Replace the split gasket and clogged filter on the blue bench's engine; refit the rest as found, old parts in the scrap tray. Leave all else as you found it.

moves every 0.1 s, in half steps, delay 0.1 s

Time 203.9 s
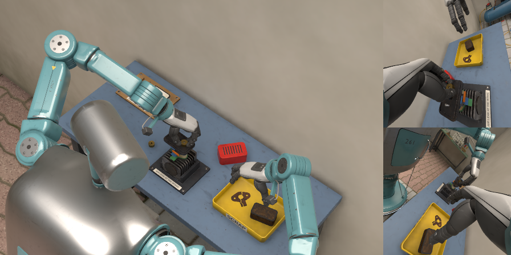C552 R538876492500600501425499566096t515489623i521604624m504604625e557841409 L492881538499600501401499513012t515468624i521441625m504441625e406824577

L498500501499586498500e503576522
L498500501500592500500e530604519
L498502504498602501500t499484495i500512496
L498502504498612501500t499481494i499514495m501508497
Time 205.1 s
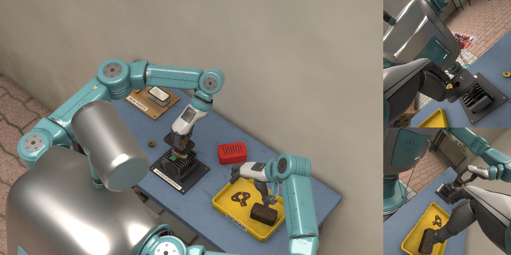C552 R538876492500600500425500566096t515489623i521604624m504604625e557841409 L492881539500600500576500565012t517469624i520441625m504442625e443839563

L501502504503592501500t495480493m501504498e530434441
L499502506500578500500e515452461
L499502506500574500500t492480493
L500500500500560500500i500511495m500506497e502480484
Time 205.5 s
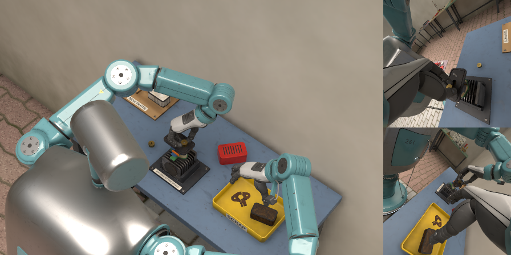C552 R538876492500600500425500566096t515489623i521604624m504604625e557841409 L492881540500600500600500499010t518468624i520445624m504441625e450824550

L502500496500532500500
Lt492481493i500507497m500508497
hold
L498500494499502498500t491483493i500505498m501509496
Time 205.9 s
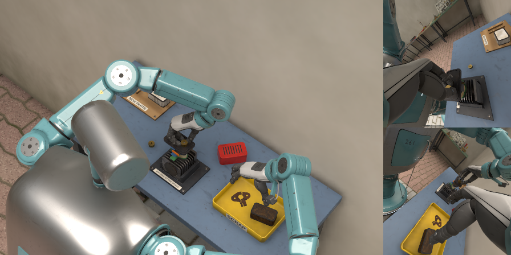C552 R538876492500600500425499566096t515489623i521604624m504604625e557842409 L492881540500600501599501486008t518466624i521446623m503440625e450822548

hold
hold
Lt494484494
L498500494497504499500t495492497i500502499m501504498
Lt500499500i500499500m500500501
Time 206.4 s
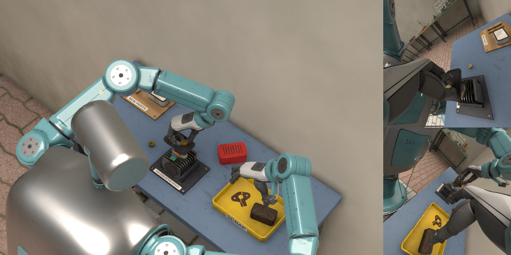C552 R538876492500600500425499566096t515489623i521604624m504604625e557841409 L492881540500600501599500484009t518467624i521446623m503441625e450822549

Lt500501500i500499500m500499500
L498496494500494500500t499501500i500498500m500498500
L499492496500480500500t498501500i500498500m500497500e498494497
L501488497499470498500t498499500i500501500m500499500e499490496
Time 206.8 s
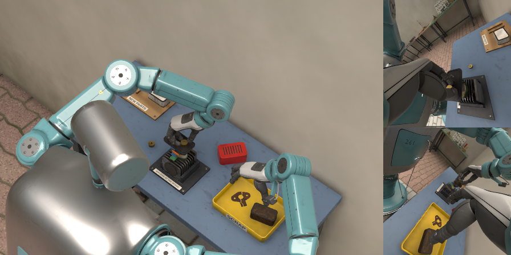C552 R538876492500600500425500566096t515489623i521604624m504604625e557842409 L492880540499600500599501489014t519470625i522443624m503439626e450822548

L501478497499476498500t498504499i500494500m500494499e497486495
L498470501500482500500t497509499i500487501m500491500e493478490
L490470510500462500500t498508500
L482474520502436499500i500491501m501495500
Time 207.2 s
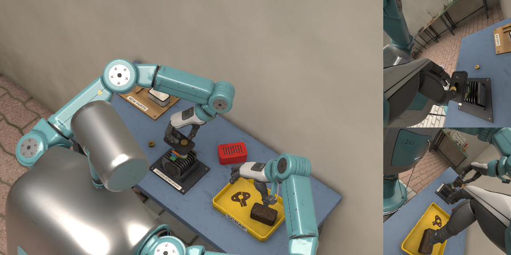C552 R538876492500600501425499566096t515489623i521604624m504604625e557842409 L491875540500600500599500511030t516477624i522433625m503430625e449818548

L475484527500414500500
L471492529500404500500t499500500e444512567
L471500529500400500500i499499500e425516575
L470504527500400500500e417516573
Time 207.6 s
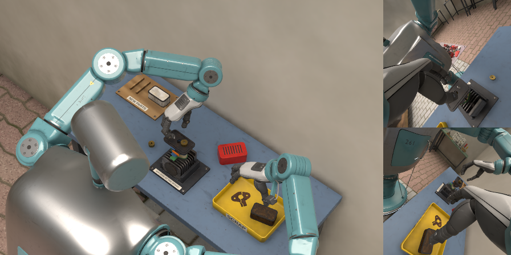C552 R538876492500600501425499566096t515489623i521604624m504604625e557841409 L486872546500600501571499570034t515478624i521430625m504429625e437820561

L470506527498400501500e404524572
L470508527498400501500e392540573
L469512529500400500500e385538561
L470518530500400500500e381522542
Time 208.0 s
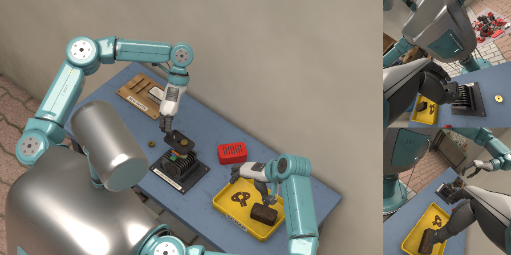C552 R538876492500600501425499566096t515489623i521604624m504604625e557841409 L480874551500600500515500599034t515478624i521429625m504429625e421824572

L471520529500400500500e382500522
L470526527500400500500e383494509
L471532529499400498500e387500501
L473538528499402498500e396498493
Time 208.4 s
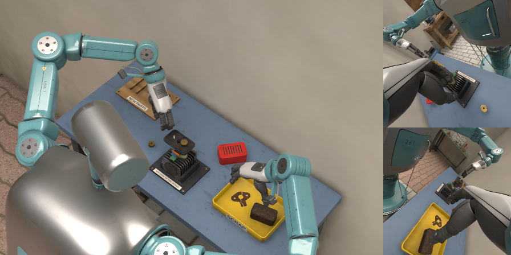C552 R538876492500600501425499566096t515489623i521604624m504604625e557841409 L473880558499600500437499578034t515478624i521429625m504429625e390826578

L472550526499404498500e413494486
L474564525500406500500e437484482
L477580523500418500500e457498490
L482588517499434498500e481528503
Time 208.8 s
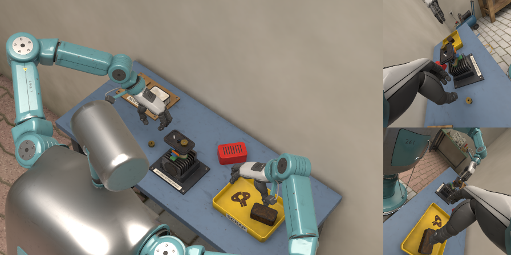C552 R538876492500600501425499566096t515489623i521604624m504604625e557841409 L468891563499600500404499528034t515478624i521429625m504429625e378825576

L490578510499460498500e493544512
L496558505500482500500e501538512
L499532503e503526508
L501510502502498499500e499512503
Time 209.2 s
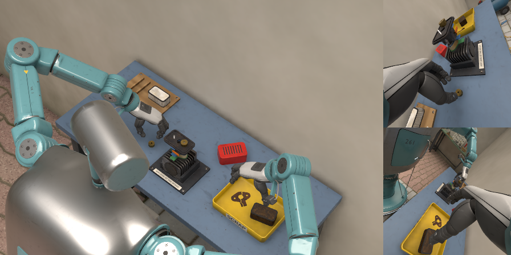C552 R538876492500600500425500566096t515489623i521604624m504604625e557841409 L466906565500600499400500503034t515478624i521429625m504429625e375831577

L501500502
L500500500500500500500
hold
hold
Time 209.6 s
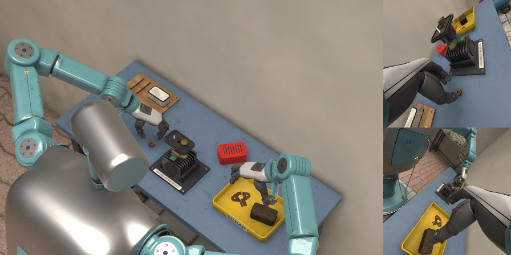C552 R538876492500600500425500566096t515489623i521604624m504604625e557841409 L466906565500600500400500503034t515478624i521429625m504429625e375833578

hold
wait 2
L498512501
L497524502e502518506
L498534501e499532506
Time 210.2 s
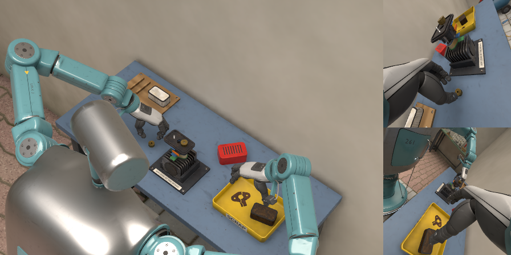C552 R538876492500600500425499566096t515489623i521604624m504604625e557841409 L466908565500600500400500503034t515478624i521429625m504429625e375834578

L499538503t500497500i500501500m500502500e497538507
L498538501m500501500e499538506
L500536500t500493499i500503500m500502500e503534505
L500524500t500501500i500499500m500499500e499522503
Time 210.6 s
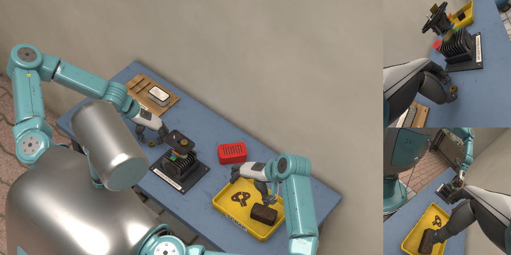C552 R538875492500600501425500566096t515489623i521604624m504604625e557841409 L466915565500600500400500503031t515476624i521430625m504430625e375840579

Lt500497500i500501500m500501500
Lt500502500m500501500
Lt500498500m500501500
Lm500501500
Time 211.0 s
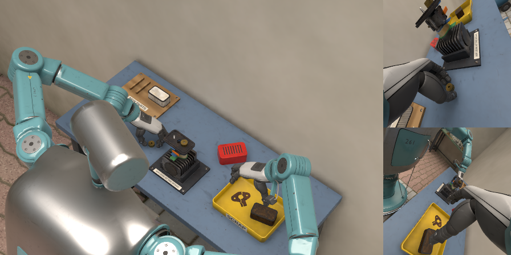C552 R538876492500600501425499566096t515489623i521604624m504604625e557841409 L466918565500600500400500503028t515474624i521431625m504431625e375843579

Lt500496500i500504500m500504500
hold
Lt500497500m500504500
Lt500497500i501504500m500504500
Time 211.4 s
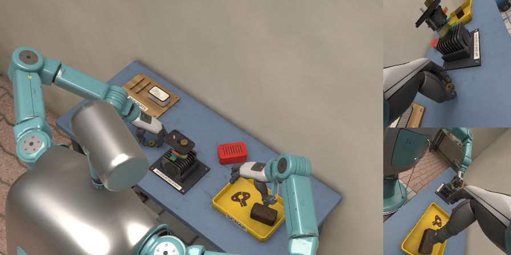C552 R538876492500600500425499566096t515489623i521604624m504604625e557841409 L466918565500600500400500503022t515471624i521434625m504434625e375843579

Lt500497500m500504500
Lt500497500i500504500m500504500
Lt500501500i500504500m500505500
Li499500500m499500500
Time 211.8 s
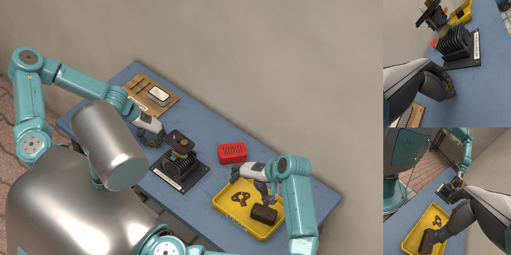C552 R538876492500600500425499566096t515489623i521604624m504604625e557841409 L466918565500600500400500503016t515469624i521438625m504438625e375843579

Lt500496499i500501500m500500499
Lt501490498i500502499m500500499
Li500504499m500502499
Lt500493498m500503499
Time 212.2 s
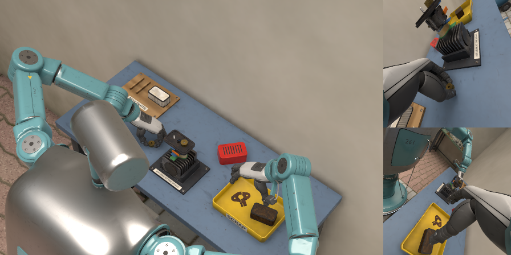C552 R538876492500600500425499566096t515489623i521604624m504604625e557841409 L466918565500600500400500503014t516467624i521438625m504438625e375843579

Lt500496499
hold
hold
L500480500
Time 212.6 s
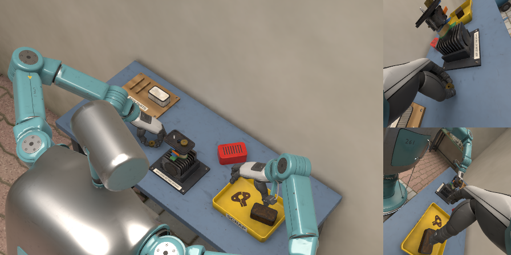C552 R538876492500600500425499566096t515489623i521604624m504604625e557841409 L466918565500600500400500503014t516468624i521438625m504438625e375843579

L500454500
L503424498
L505400494
Re501500502 L512382489e496452491
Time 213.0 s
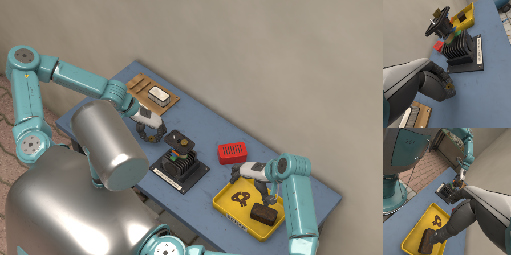C552 R538876492500600500425499566096t515489623i521604624m504604625e557841409 L466909565500600500400500503014t516468624i521438625m504439625e373840578

L518376483500496500500e505444489
L525384473500476500500t500494498e524438489
L529400468500454500500t500493498i500504498e534428486
L529430471500432500500t500492498i500505498m500503499
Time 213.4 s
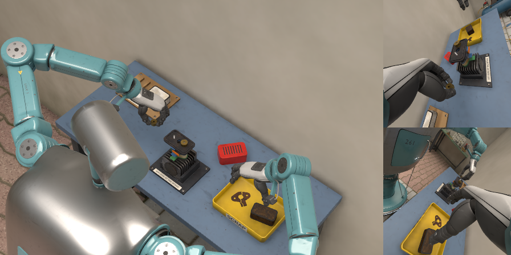C552 R538875492500600501425500566096t515489623i521604624m504604625e557841409 L470881561500600500400500491014t516468624i521438625m504439625e377825575

L526454475500416500500
L525468476498402501500
L526474475500390500500e614412454
L528480476499382498500e629416437
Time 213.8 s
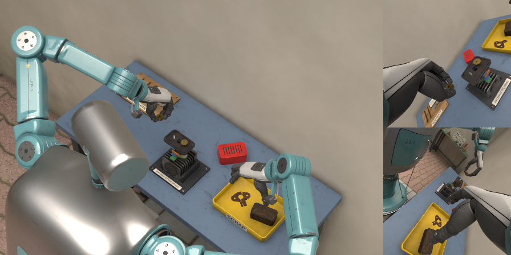C552 R538876492500600500425500566096t515489623i521604624m504604625e557841409 L476871555499600500425499434014t515467624i522439625m504439625e395808569

L524488479501380497500e632436427
L523494480502378499500e629460427
L520500479500378500500e621482430
L520506479500380500500e608502439
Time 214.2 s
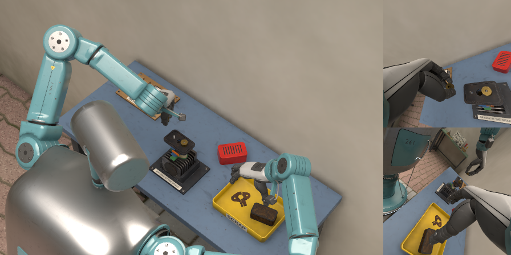C552 R538876492500600500425500566096t515489623i521604624m504604625e557841409 L481869551500600500504500400014t515467624i522439625m504439625e422798554

L518512480500380500500e596520449
L518518483500394500500e579530463
L514524488500420500500
L507522493500452500500
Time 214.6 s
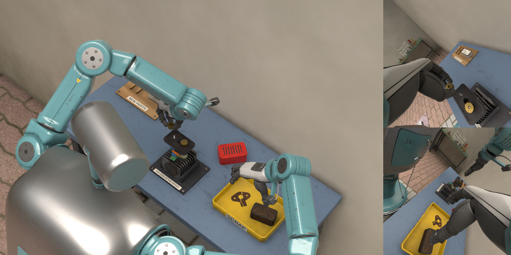C552 R538876492500600500425500566096t515489623i521604624m504604625e557841409 L484872547500600500575500434014t515467624i522439625m504439625e438803546

L502512496500480500500
Lt501494498i499504499m501503499
Lt501495499i499503500
L501500502500500500500
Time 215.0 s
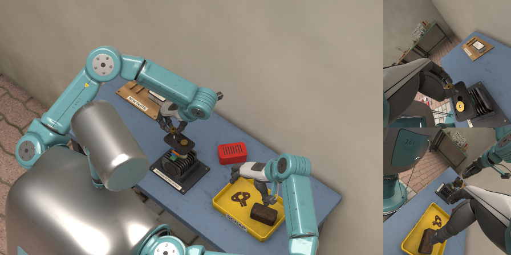C552 R538876492500600500425500566096t515489623i521604624m504604625e557841409 L485874546500600500584500446014t515468624i521439625m504439625e440805546

hold
Li500503499
hold
L499504498502500499500
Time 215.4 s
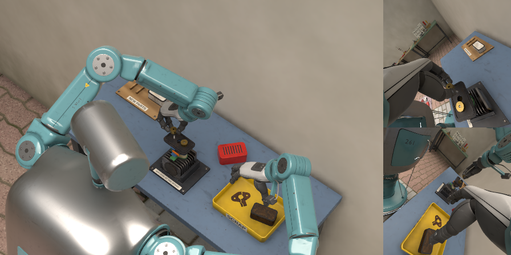C552 R538876492500600500425499566096t515489623i521604624m504604625e557841409 L485874546500600500584500446014t516468624i521439625m504439625e440805546

L499514496505500497500
L501522494505500497500e506512505
L502522496
L500518500
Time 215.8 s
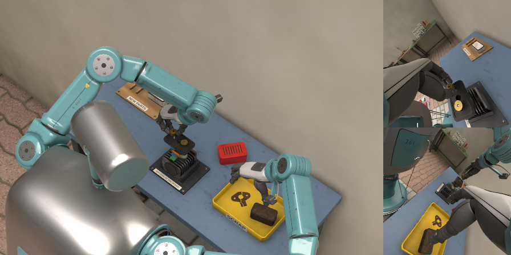C552 R538876492500600500425499566096t515489623i521604624m504604625e557841409 L485877545501600502584500446014t516468624i521439625m504439625e441806546

L500516500e504512509
L500512500e505514511
L500508500
Lt500493498i500504499m500502500
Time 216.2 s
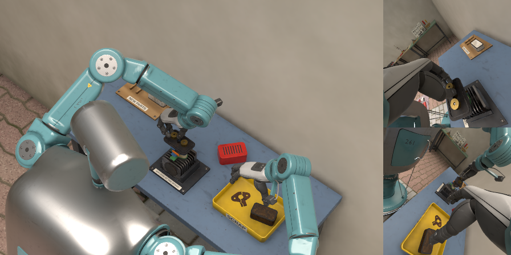C552 R538875492500600501425499566096t515489623i521604624m504604625e557841409 L485880545502600503584500446014t516468624i521439625m504439625e442809548

Lt500492498
Lt500491497i499505498
Lm500502499
L500502500500508500500t500486495i499508497m500504498
L499502498500524500500t501481493i499512496m500506497
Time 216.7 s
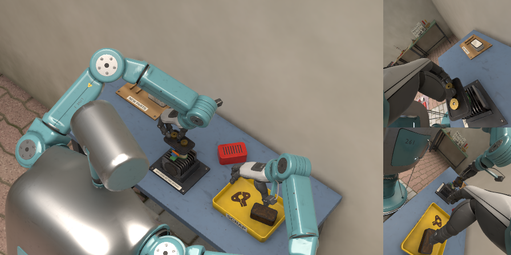C552 R538876492500600500425499566096t515489623i521604624m504604625e557841409 L485880545502600503583500444013t516467624i521439625m504439625e442809548

L497502499500552500500t501481493
L497502499500588500500
L497502499500612500500i500512496
L497500499500620500500e433478536
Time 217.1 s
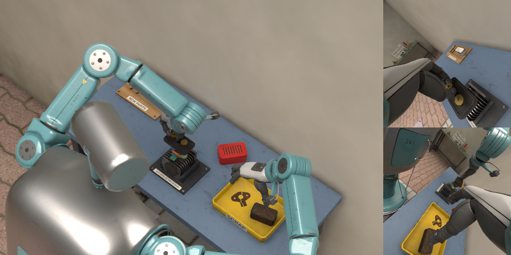C552 R538876492500600501425499566096t515489623i521604624m504604625e557841409 L486880545503600501540500408012t517467624i520439625m504440624e435806552

L497502499500622500500
L496502501500622500500
L496502501500622500500e398518564
L496502501500622500500t499481494
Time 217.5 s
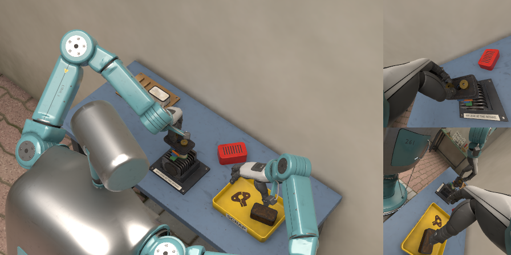C552 R538876492500600501425499566096t515489623i521604624m504604625e557841409 L485880545503600498455500411012t517467624i521439625m504440624e417806563

L497502502501618502500e394542557
L497502502500610500500
L497502502500602500500
L498502504500592500500
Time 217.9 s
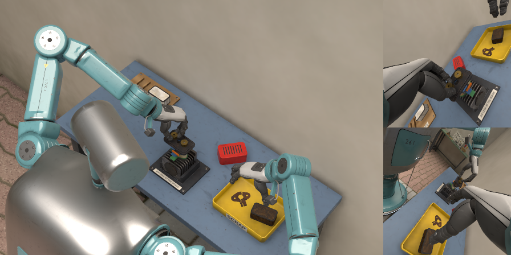C552 R538876492500600501425499566096t515489623i521604624m504604625e557841409 L485880545501600497404500470012t517466624i521439625m504439625e398815573

L498502504500584500500
L498502504499582498500
Re500502500 L501502504499586498500t498482493e503586529
L501502504500588500500e527606530
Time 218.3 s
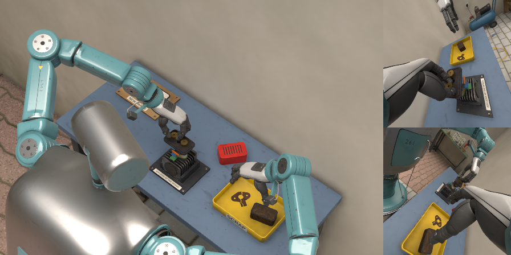C552 R538876492500600501425499566096t515489623i521604624m504604625e557841409 L485880545499600497403500523012t517466624i521439625m504439625e394823577

L499502506500596500500e547596519
L501502504500608500500
L501502504500618500500
L502502503500622500500
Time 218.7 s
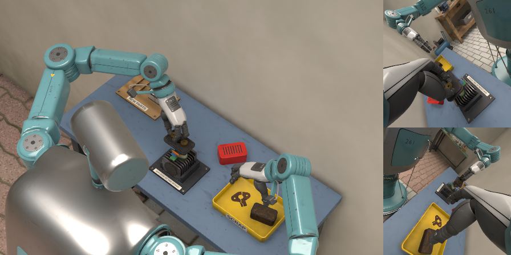C552 R538876492500600500425500566096t515489623i521604624m504604625e557841409 L484880545498600499452500588012t516465624i521438625m504439625e408843580

L504504502498622501500e611506468
L504504502501622502500
L503502501501622502500e603480449
L502502499501622502500e590452444
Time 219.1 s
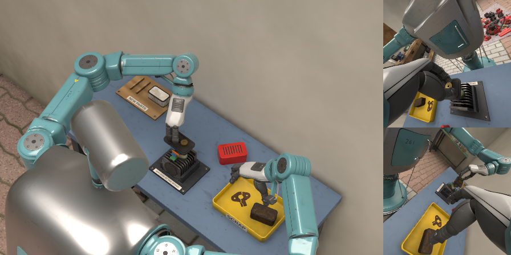C552 R538876492500600500425500566096t515489623i521604624m504604625e557841409 L485880546497600501537500593012t515466624i521439625m504438625e430843572

L503502498500622500500e572430439
L503502498500622500500e556420436
L502502499502622499500e542418438
L501502497503622501500e526434449
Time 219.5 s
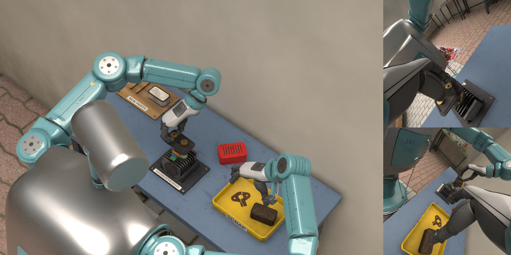C552 R538876492500600500425500566096t515489623i521604624m504604625e557841409 L485881546500600503595500530012t515466624i521439625m504439625e442827560

L501502497501602502500t500490497i499507498m500504499e514458467
L499502498499558503500t500499500i500501500m500501500
Lt500501500i500499500m500499500
L499500498500502500500t500501500i500498500m500498500
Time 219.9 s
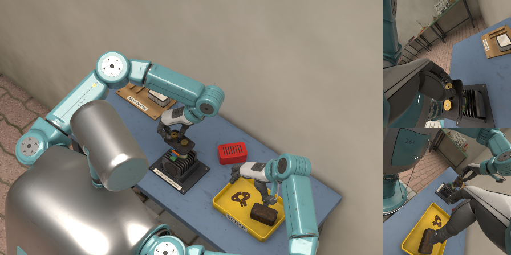C552 R538876492500600500425500566096t515489623i521604624m504604625e557841409 L485880546500600503599501484015t516468624i521439625m504439625e444822556

L500496500500490500500t499501500i500497500m500497500
L500492500499476498500t499501500i500497500m500496500
L500490500499474498500t499503499i500497500e498498501
L500494500500484500500e499496498
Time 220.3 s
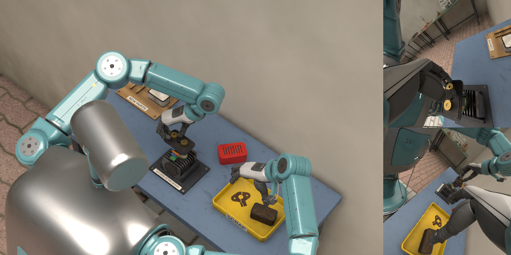C552 R538876492500600500425500566096t515489623i521604624m504604625e557841409 L485879546500600503600500497020t515470624i521435625m504435625e444822556

Lm500499500
Lt500502500i500499500m500499500
Li500499500
L500500500500498500500i500499500
L500496500499466498500
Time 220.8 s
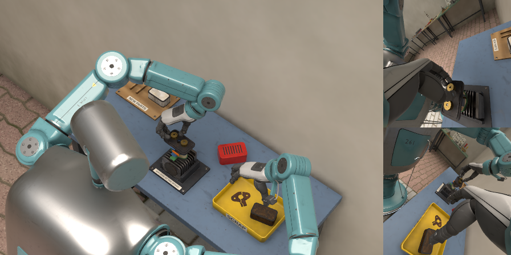C552 R538875492500600501425499566096t515489623i521604624m504604625e557841409 L485879546500600503600500499024t515473624i521434625m504434625e444821556

L498490501496418498500i500499500e482506520
L497490499494388499500e469502529
L497494499497382499500
L499498498499380498500
